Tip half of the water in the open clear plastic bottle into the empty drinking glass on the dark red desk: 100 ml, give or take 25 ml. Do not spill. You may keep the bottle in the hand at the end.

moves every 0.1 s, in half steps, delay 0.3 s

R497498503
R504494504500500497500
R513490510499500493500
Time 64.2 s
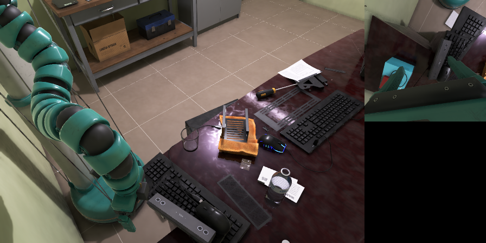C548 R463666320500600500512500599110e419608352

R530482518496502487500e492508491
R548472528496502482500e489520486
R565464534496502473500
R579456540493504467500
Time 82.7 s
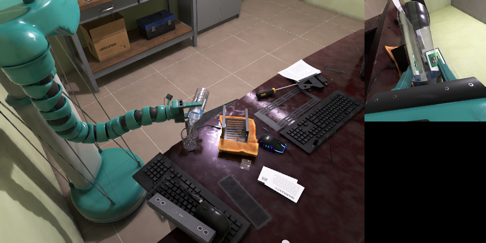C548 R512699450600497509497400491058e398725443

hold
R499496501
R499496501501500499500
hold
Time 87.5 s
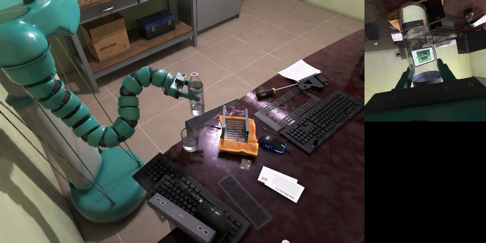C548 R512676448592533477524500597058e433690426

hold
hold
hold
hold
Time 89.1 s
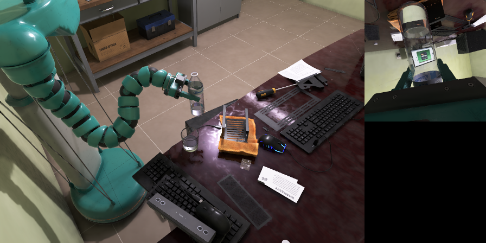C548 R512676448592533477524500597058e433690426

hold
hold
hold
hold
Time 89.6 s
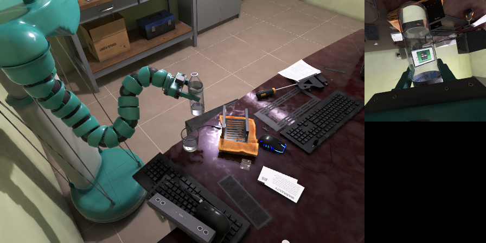C548 R512676448592533477524500597058e433690426

done
